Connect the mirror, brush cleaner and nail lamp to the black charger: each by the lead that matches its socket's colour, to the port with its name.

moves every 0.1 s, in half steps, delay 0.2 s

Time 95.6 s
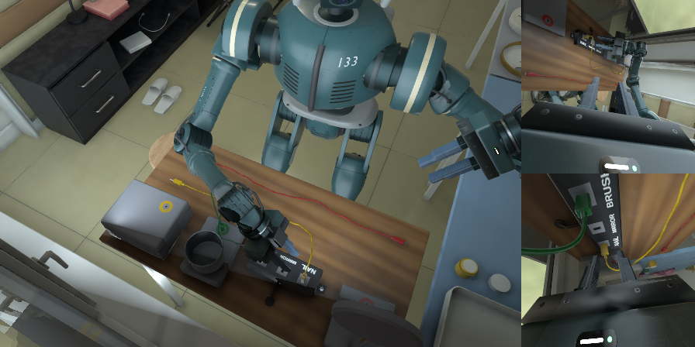C556 R510708330555579472545500589032e446693406 L571646347423563493439429536032e650672375

R461446550485488508500 L426496467483524505500e445504434
R452440558478486511500 L408506469481524503500e431508430
R445430567472480514500 L391514470480524504500
R440428571466476516500 L382520478480524504500
R440430571463476519500 L382528487481522503500
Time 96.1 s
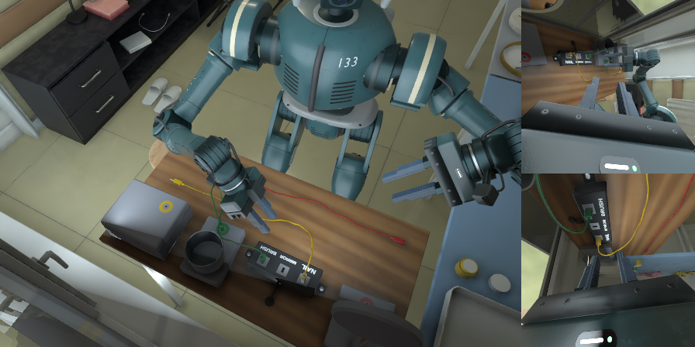C556 R498690346551579465536517592032e432689415 L550645337420560501454436562032e639668360

R442434573462474520500 L384532495483520505500
R439436573459472520500 L385538503484518503500
R437440571458472521500 L386542513486516502500
R439442570458470521500 L390544520487516503500
R438442568456470523500 L392548529486518505500
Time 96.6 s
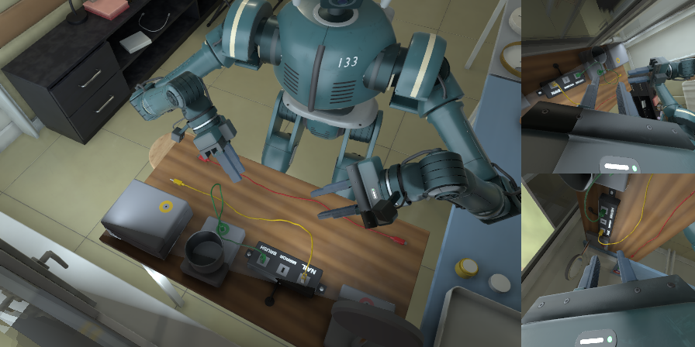C556 R481671366547572450508553584032e416682435 L518653334419558508470447580032e614673346

R438446565453470523500 L397550535487516503500
R442452562456470523500e503506612 L408548538490514504500
R448460553462474520500e518532566 L421542537490512504500
R447462552462476517500e531560529 L422546539489512502500
R443464553461474519500e537570502 L416552550489514502500
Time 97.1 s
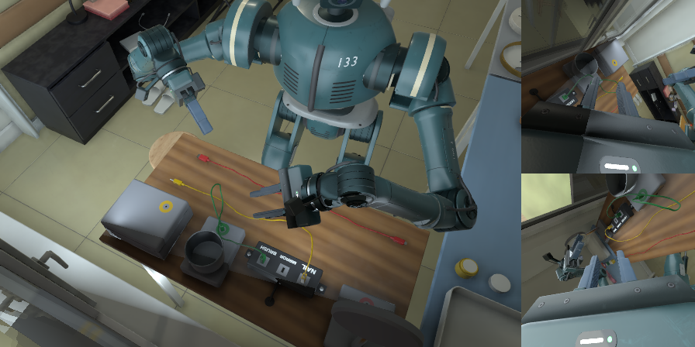C556 R464657385548559435474581553032e411678466 L490666341419557514485457589032e593679344

R443470550465476518500 L414556560489516502500
R450476544471480512500 L418558564487518503500e435528523
R462484533480486510500 L423558567487518503500e437528526
R473490521488494505500 L426558573487518503500
R485494510 L431558576484518503500
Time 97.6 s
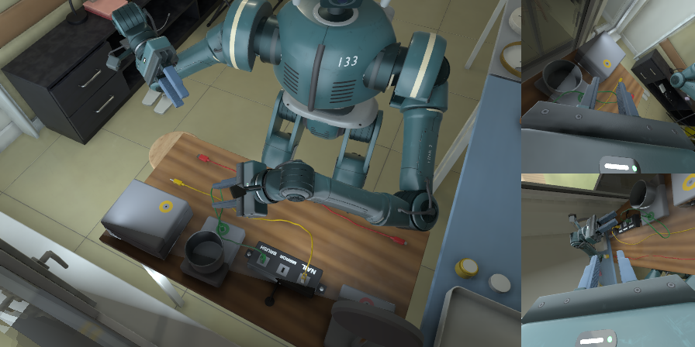C556 R450648400554545429451586516032e419692468 L467680356421558520500468595032e576685348

R493498504 L434560579484520503500
L437562582484520503500
L441564584483522505500
L447562579483522505500
R500500500500498500500 L451560572481522503500
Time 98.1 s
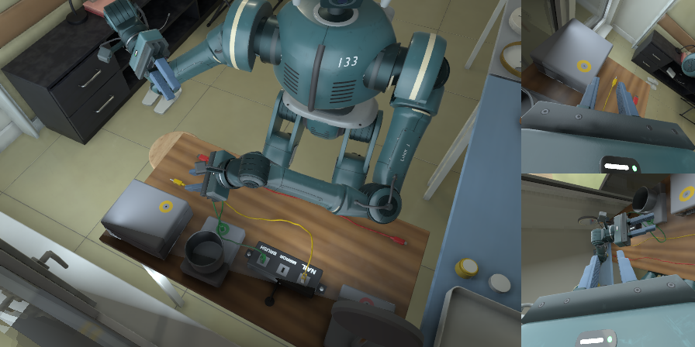C556 R447646403555542428449585511032e419694468 L447698378423559526519481596032e559690357

L459554560484520503500
R500500500500500500500 L466548543489516502500
L473538524490512501500
L483524507493508501500
L492514497
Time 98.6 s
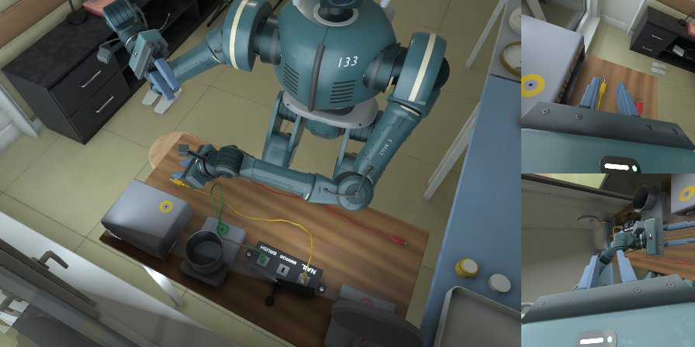C556 R447646403556542429449585510032e419694468 L435713396427561532538497592032e547693366

hold
hold
hold
L500500500
hold
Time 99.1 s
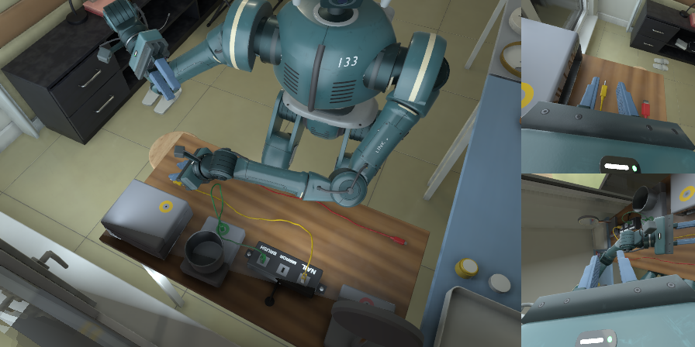C556 R447646403556542429449585510032e419694468 L432717396428562532541500591032e545692368

hold
L496512501500500500491
L491526502
L491538502
L494546502
L497542503
L498532501
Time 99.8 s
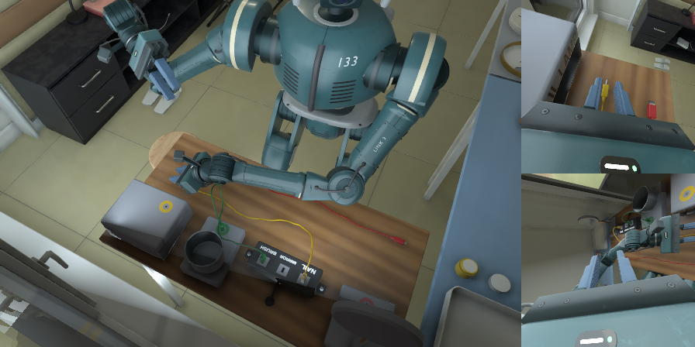C556 R447646403556542429449585510032e419694468 L431724397428562533541500591023e544694370

L500522500
L499514498
hold
hold
L502500499500500500477
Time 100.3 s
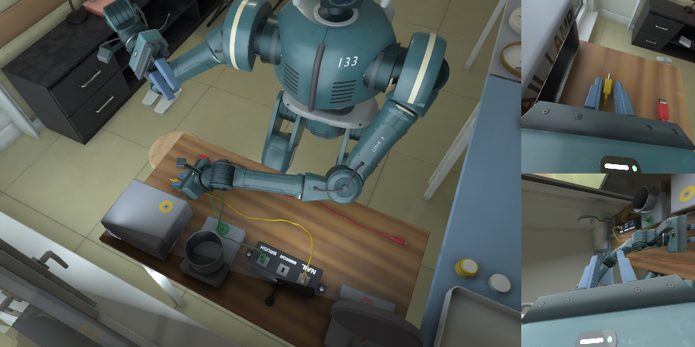C556 R447646403556542429449585510032e419694468 L430731397428562533541500591023e544696373

hold
hold
hold
hold
hold
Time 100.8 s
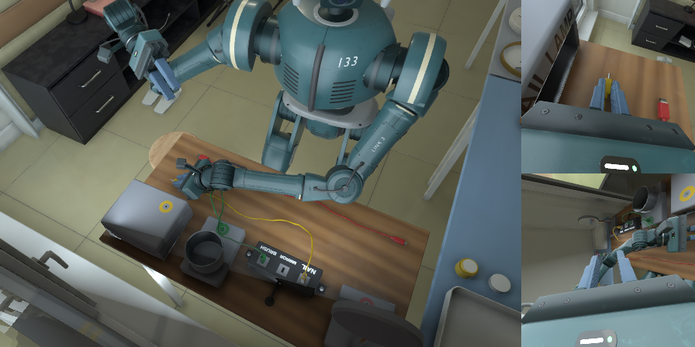C556 R447646403556542429449585510032e419694468 L430731397428562533541500591012e544696373

L503486500
L506470500502498499500
L513446502506492498500
L518430505513484494500
L518436505529470485500
L514450501544454480500e502512509
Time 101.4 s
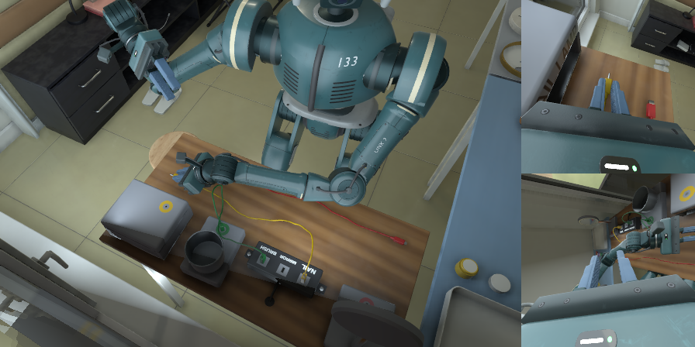C556 R447646403556542429449585510032e419694468 L432722397428562531537496593012e545695370

L510462496550446478500e500520518
L506470495550446478500
L503476492548446476500
L504480489550446475500e491496505
L504482486550446475500e491484492
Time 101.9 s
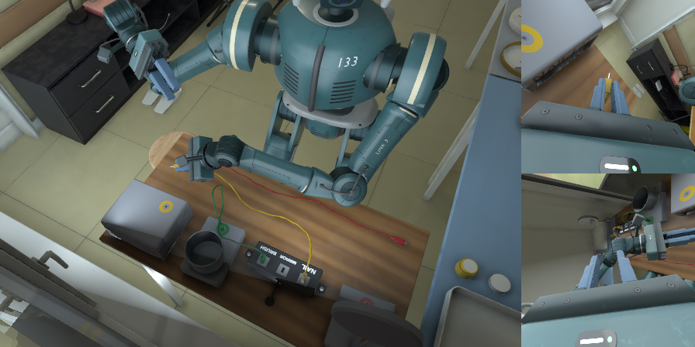C556 R447646403556542429449585510032e419694468 L436710397427564525489454588012e546697372

L504484483548446476500e491482489
L503486482548446476500e491478487
L501486480548446476500e489476488
L500488479550444475500e489474488
L499490477550446475500e490470485
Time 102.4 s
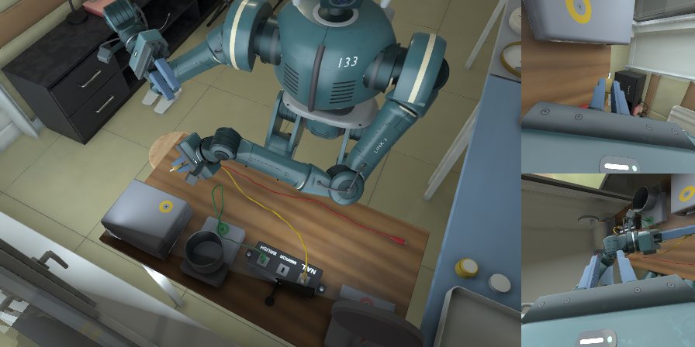C556 R447646403556542428449585510032e419694468 L437705392432570519440431541012e543694371

L499488474550446478500e489474488
L499488472548446476500e491474489
L498490470548446476500e488474492
L495490467548446476500e489472491
L494492463548444476500e489470491
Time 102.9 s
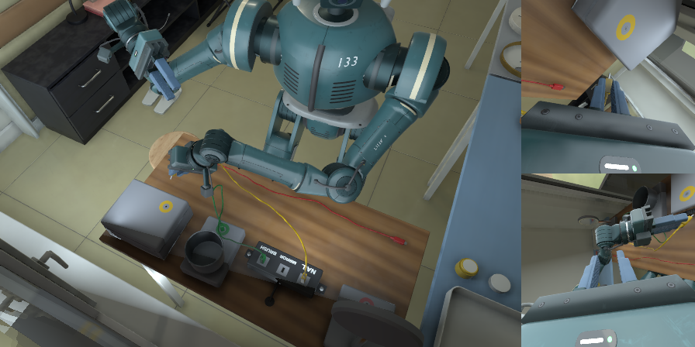C556 R447646403556542428449585510032e419694468 L436702385439576520422445472012e540686367

L494494460548446476500e488474495
L493496458545450479500e489472494
L490498455539456481500e489472496
L489504454531466486500e486478502
L489512457519478491500
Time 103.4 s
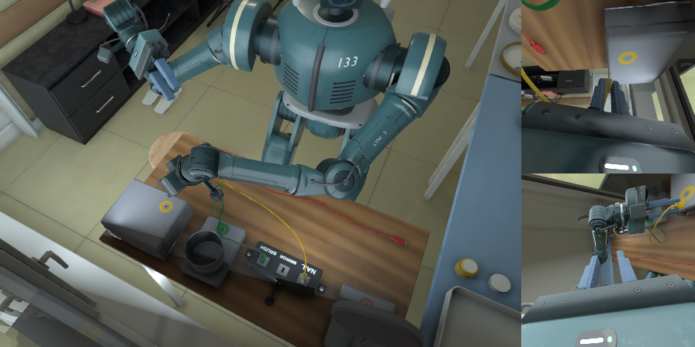C556 R447646403556542428449585510032e419694468 L434700374444579526443486419012e537679365

L491514468509488495500
L495514483502496499500
L499510493
hold
hold
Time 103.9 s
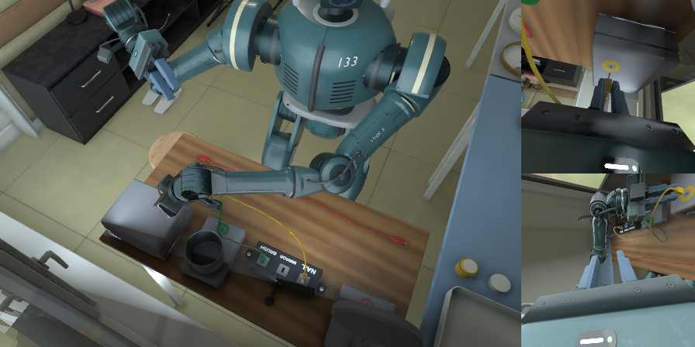C556 R447646403556542428449585510032e419694468 L432703366445579528455500411012e534674366

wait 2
L500508500502500499500
L500516500503500497500
L498516501
L498514501
L500514500
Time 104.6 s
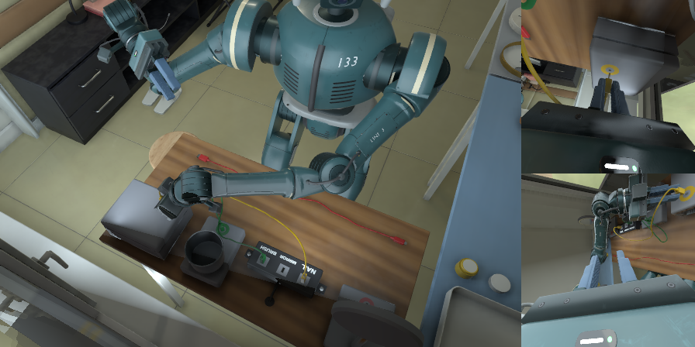C556 R447646403556542428449585510032e419694468 L432705366446579529455501411012e534675367

L500516500
L499518498
L500516500
L500520500
L499524498
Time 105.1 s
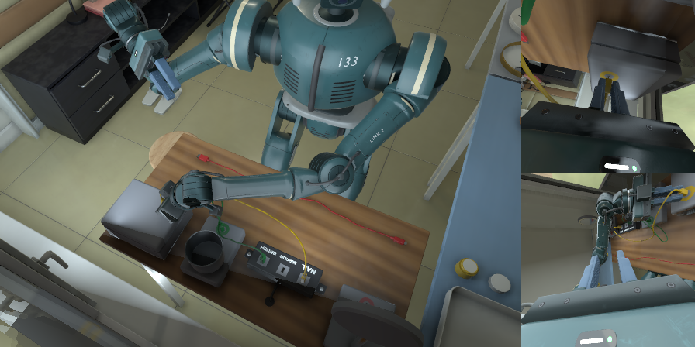C556 R447646403556542428449585510032e419694468 L432709366446579529454501411012e534676368

L499526498
L499528498
hold
hold
L500518500
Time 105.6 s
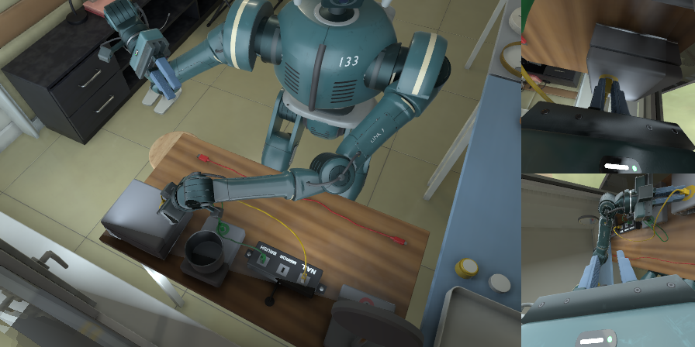C556 R447646403556542428449585510032e419694468 L432710366445578529454501411012e534677368

L500508500
L500502500
L500498500
L500496500
hold
